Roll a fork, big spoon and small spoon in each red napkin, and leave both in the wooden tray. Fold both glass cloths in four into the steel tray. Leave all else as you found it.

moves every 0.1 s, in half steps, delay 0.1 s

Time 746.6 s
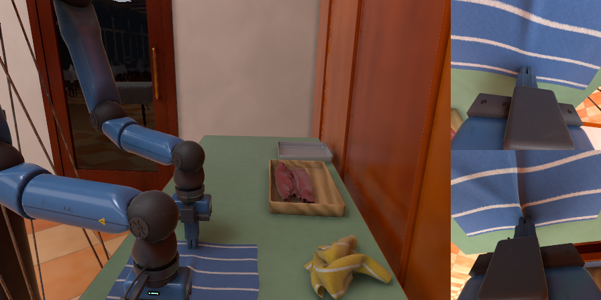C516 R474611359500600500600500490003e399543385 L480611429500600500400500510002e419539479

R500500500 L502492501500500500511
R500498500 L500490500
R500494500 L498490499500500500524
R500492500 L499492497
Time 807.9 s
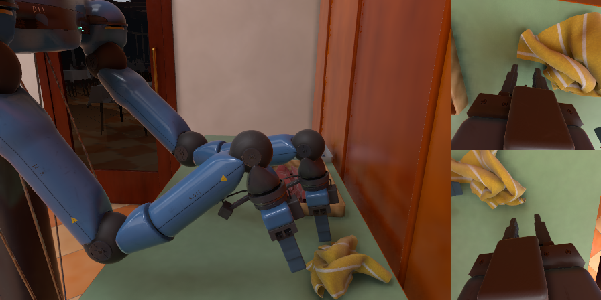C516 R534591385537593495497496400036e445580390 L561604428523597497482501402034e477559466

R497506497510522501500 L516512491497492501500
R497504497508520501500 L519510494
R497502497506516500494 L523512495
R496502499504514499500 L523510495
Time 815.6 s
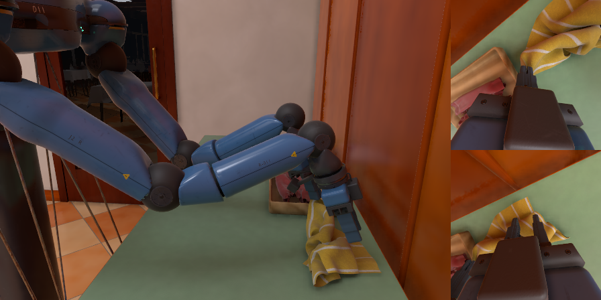C516 R571591407541591494470508405030e470559401 L562591454534594495427523436002e473569480

R530518504492484499500
R528528504494486500500
R527538503494486500500
R523542502496488501500
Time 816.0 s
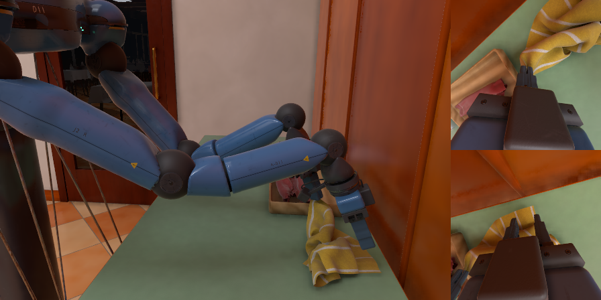C516 R579598408542591494483502401035e475551401 L562591454534594495425524438002e473568479

R518542502496492501500
R515536501498496499500
R513528500
R509522499
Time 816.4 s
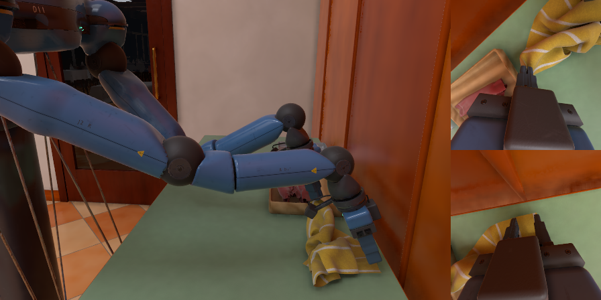C516 R583606409542591495487500401035e479544402 L562591454534594495425524438002e473569479

R507518498
R504514499
R500510500
R498506499
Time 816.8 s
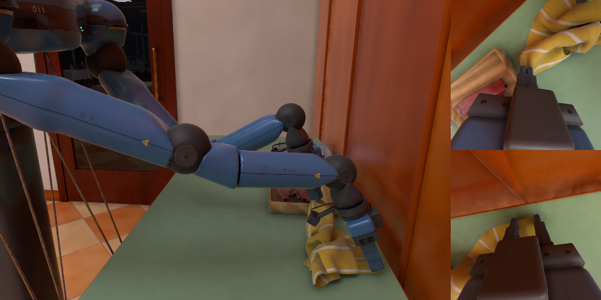C516 R584610408542591495487500401035e482539402 L562591454534594495425524438002e473568479

R498504499
R500506500
hold
hold
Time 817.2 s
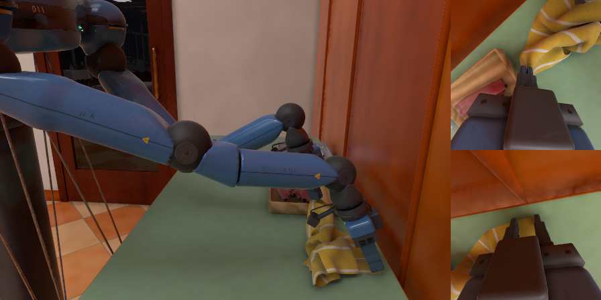C516 R584610408542590495487500401035e482538402 L562591454534594495425524438002e473568479

hold
R498504499500500500490
hold
hold
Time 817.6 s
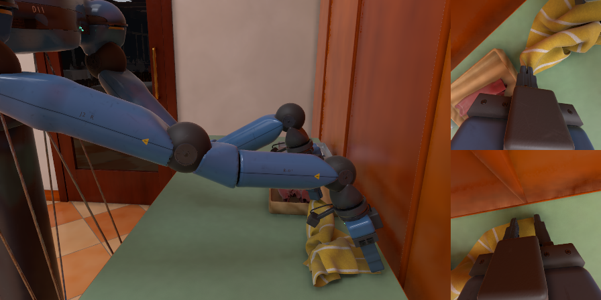C516 R584610408542590495487500401035e482539402 L562591454534594495425524438002e473568479

hold
hold
hold
R498506499499500502492
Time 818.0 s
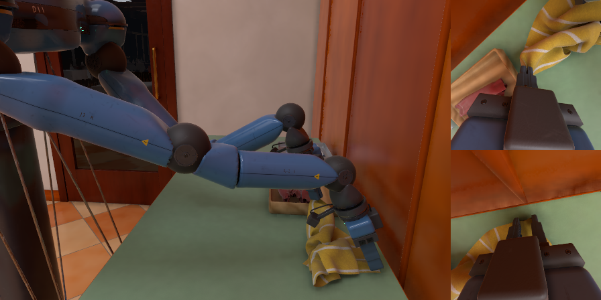C516 R584610408542590495487500401025e482539402 L562591454534594495425524438002e473568479

hold
R498504499500500500500 L500500500
hold
hold
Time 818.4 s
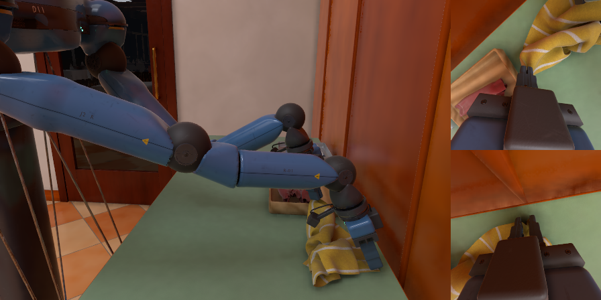C516 R584610408542590495487500401017e482539402 L562591454534594495425524438002e473569479

hold
R498506499500500500492
hold
hold
hold
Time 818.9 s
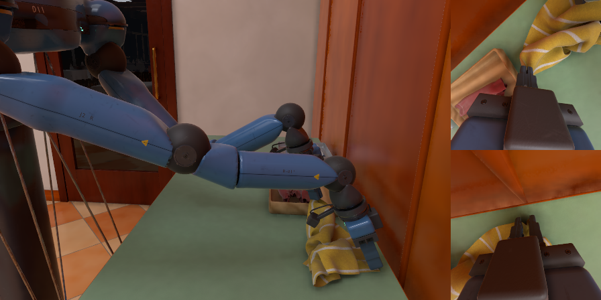C516 R584610408543590495487500401012e481540402 L562591454534594495425524438002e473569479

hold
hold
R498506499499500502495
hold
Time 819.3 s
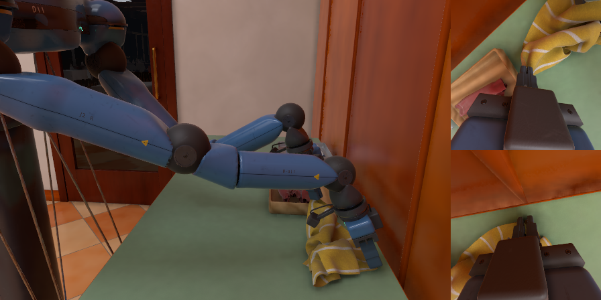C516 R584610408542590494487500401003e482539402 L562591454534594495425524438002e473569479

hold
hold
hold
R498506499500500500490
hold
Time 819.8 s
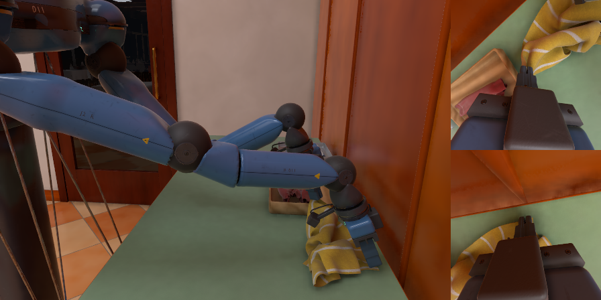C516 R584610408542590494487500401002e482538402 L562591454534594495425524438002e473569479

hold
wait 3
L502502501
hold
hold
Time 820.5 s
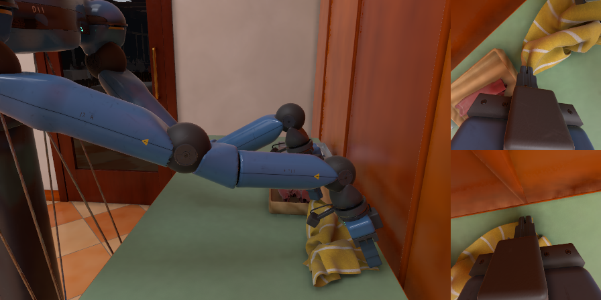C516 R584610408543590494487500401002e482539402 L562591454534594495425524438002e473569479

hold
R496490499 L496496499503508497500
R493474495501500498500 L492492497505514493500
R491458490499500496500 L489490496505516491500
R487452489499500496500 L484488497506518489500
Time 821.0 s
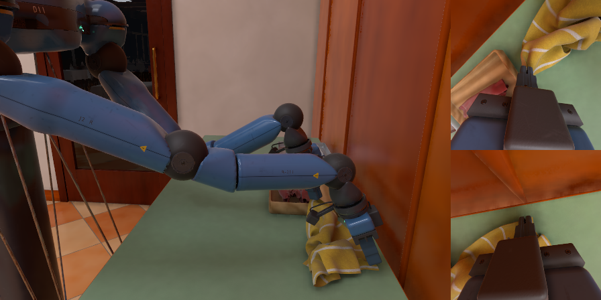C516 R583607408543590495487500401002e479544401 L562591454536593495423527443002e471570480

R480452485500498494500 L482488496508518488500
R472454477500494494500 L482488496512518489500
R463454468500488494500 L479486495515518488500
R456454461501484492500 L477482492517516487500
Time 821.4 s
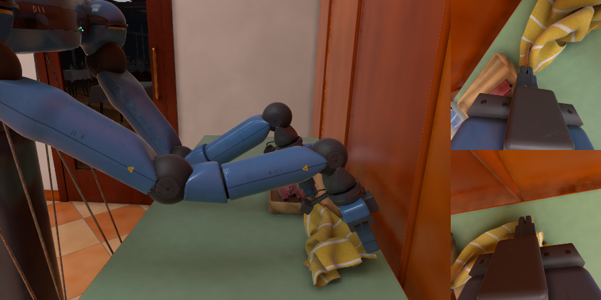C516 R579597404547588495489500401002e472555399 L558588453543590496418537456002e467573479

R448454454500482489500 L475482491522516486500
R444454453500480489500 L475482491522516486500
R448458456501480492500 L477484494521516488500
R453464460501482492500 L479484495520514490500
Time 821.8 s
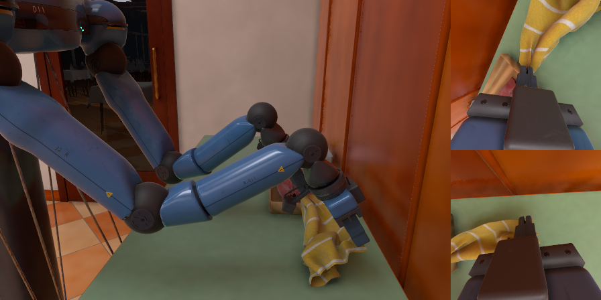C516 R568586395554584502503501400002e462567392 L553584451552585503418551473002e460577478

R461472467498486493500 L482488496515510493500
R473478476498490495500 L489492496512508496500
R486486487499494497500 L494496498
hold
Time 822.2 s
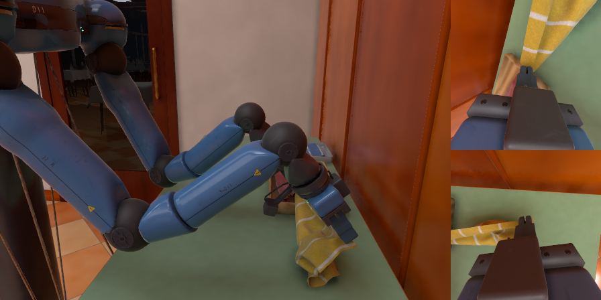C516 R558579387558581508514500401002e456573387 L549581450558581508420558488002e457579476

L499500502501500498500
hold
hold
L500498500
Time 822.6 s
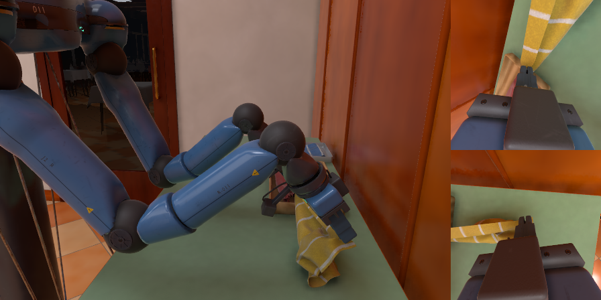C516 R558579387558581508515500401002e456573387 L549581450558581508420559488002e456579476

hold
hold
R500496500 L500496500
R500486500e498486499 L500486500e500486500
R498474499e498474499 L499474502e500472500
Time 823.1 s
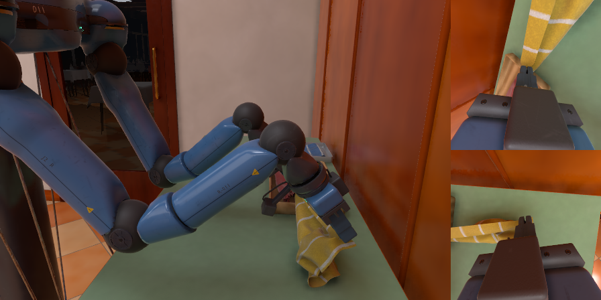C516 R558579387558581508515500401002e456572387 L549581450558581508420559488002e456579476

R498466499e498466499 L497466501e500464500
R498458499e500462500 L497460501e503462499
R500450500e504458499 L500450500e505458498
R500452500e504458499 L500452500e505458498
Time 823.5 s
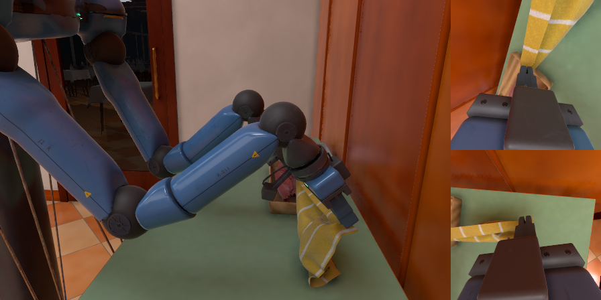C516 R558570387558581508515500401002e456565387 L549572450558581508420559488002e456572476

R500458500e500460500 L500458500e503460499
R500460500e500460500 L500460500e500460500
R500458500e500460500 L499458502e500458500
R500458500e500460500 L499458502e502458501
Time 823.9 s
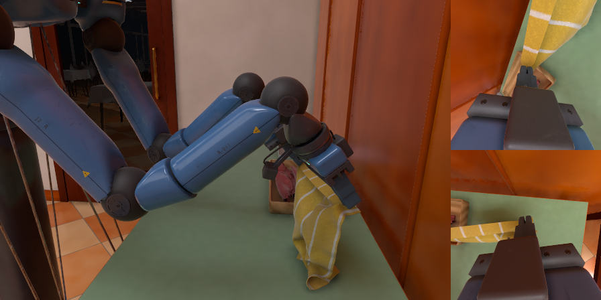C516 R558559387558581508515500401002e457554387 L549561450558581509420559488002e457560476

R498460499e498462499 L500460500e500460500
R498460499e498462499 L500460500e500460500
R500462500e498460499 L500462500e500460500
R500460500e500460500 L500460500e500460500
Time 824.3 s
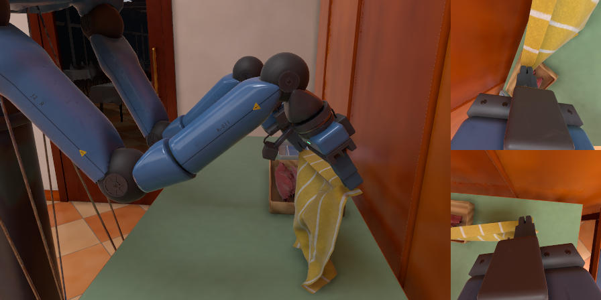C516 R558551387558581508515500401002e456547387 L549553450558581508420559488002e457553476

R500458500e500460500 L499458502e502460501
R500460500e500462500 L499460502e500460500
R500462500e498462499 L500462500e500460500
R498462499e498462499 L498462499e500460500
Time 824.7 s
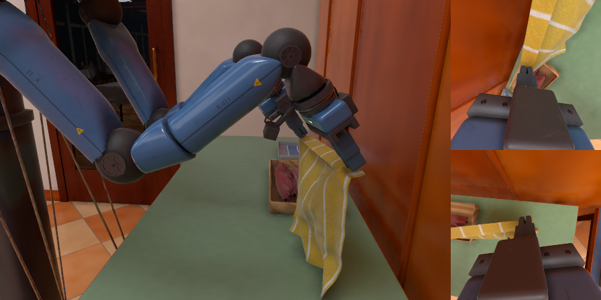C516 R558541387558581508515500401002e456536387 L549543450558581508420559488002e457542476

R498458499e500460500 L498460499e500460500
R500458500e500460500 L499460502e500460500
R500458500e500460500 L499458502e502460501
R500462500e498462499 L500460500e500460500
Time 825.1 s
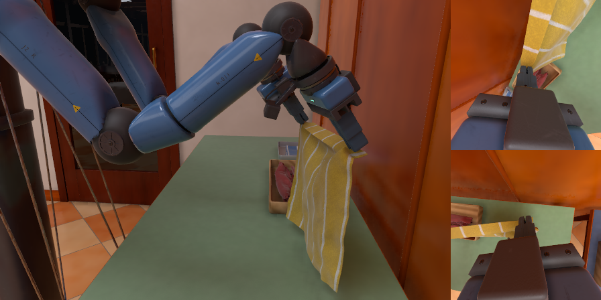C516 R558532387558581508515500401002e456527387 L549534450558581508420559488002e457533476

R500462500e498462499 L500462500e500460500
R498468499e496464499 L500468500e497462501
R498476499e494470500 L497478501e495468502
R500486500e496482499 L497488501e497482501
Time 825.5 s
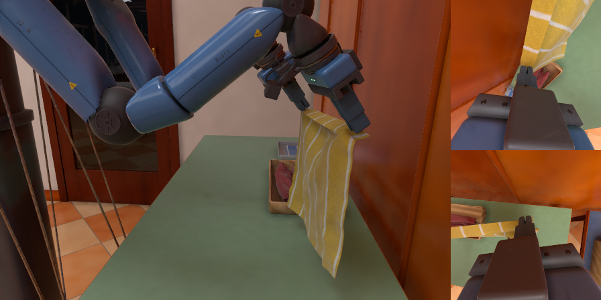C516 R558525387558581508515500401002e456519387 L549528450558581509420559488002e456525476

R500496500
hold
hold
hold
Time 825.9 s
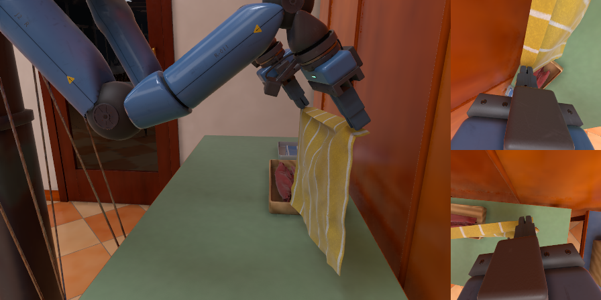C516 R558525387558581508515500401002e456518387 L549527450558581508420559488002e456525476

hold
hold
hold
L500498500
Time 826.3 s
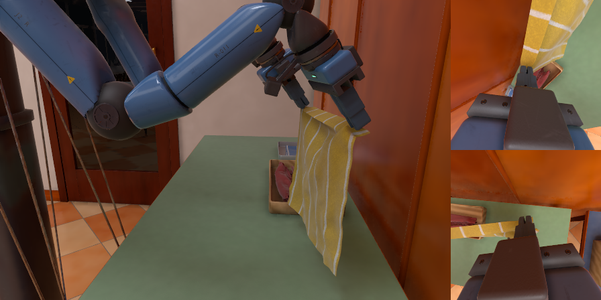C516 R558525387558581508515500401002e456518387 L549527450558581508420559488002e456525476

hold
hold
hold
R483498488501508498500 L500500489500508500500
R466500471500518494500 L502500475499518497500
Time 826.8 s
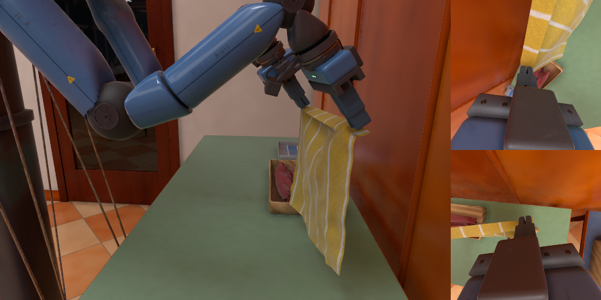C516 R558525387558581508514500401002e456518387 L549527450558581508420559489002e456525476

R451502459499524491500 L504502465500524494500
R443502452499528491500 L504502459501526492500
R438502448500530489500 L503502455499530491500
R436502452500530489500 L504502453499532491500
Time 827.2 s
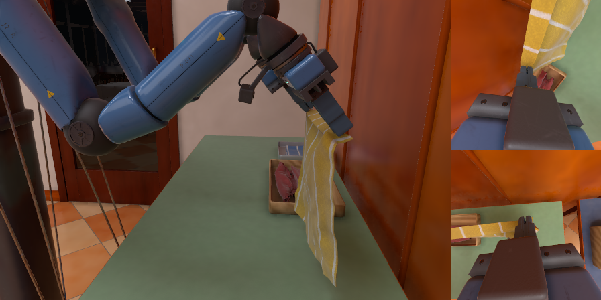C516 R545526376565576494492500400002e442527387 L550528440563578494423563506002e454526476

R435504462500530489500 L503502456499530491500
R437504474499528491500 L499504461500528494500
R438504485498528495500 L495506466499528496500
R437506493499530497500 L494506468499528496500
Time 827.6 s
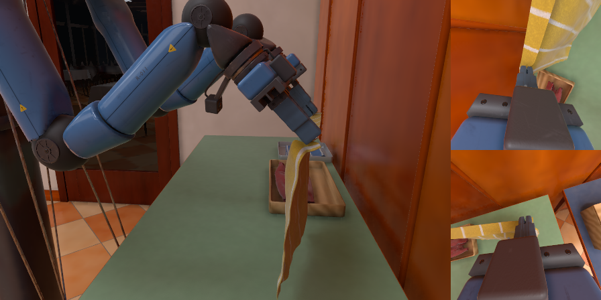C516 R530527370567571479470501405002e428533388 L550529431563575480429567522002e453526477

R435508498499532496500 L492504470499530496500
R434508500498532495500 L487506470499532496500
R434508502495530496500 L486508474498530495500
R435510503497526497500 L485510478497526497500
